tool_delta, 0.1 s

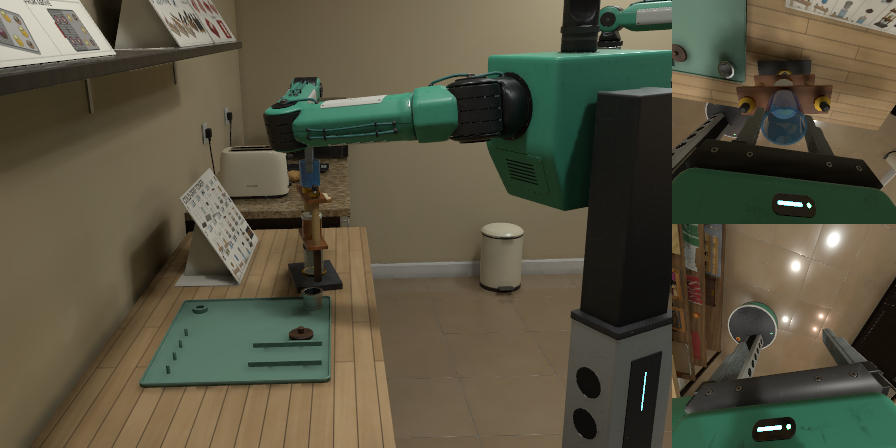R 754 206 1880, 0 100 0, 90 0 44, 110. L -84 366 1805, 0 100 0, 0 0 100, 58. Camera 1555, -1 29 96, 100 3 0

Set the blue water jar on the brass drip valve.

R500500500500500500500 L501501505500500500492
